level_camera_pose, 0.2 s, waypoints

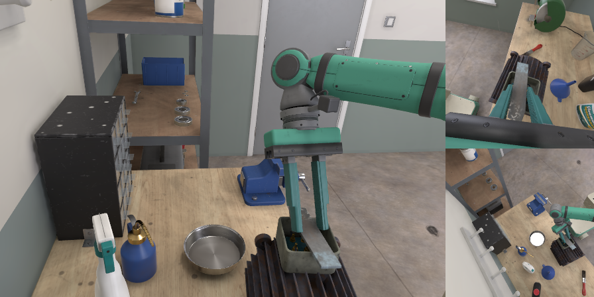R 172 380 460, 11 83 -55, -98 0 -19, 36. Camera 626, 2 46 89, 100 -5 0
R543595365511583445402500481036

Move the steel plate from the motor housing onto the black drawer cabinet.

R543591365510583446402499479026
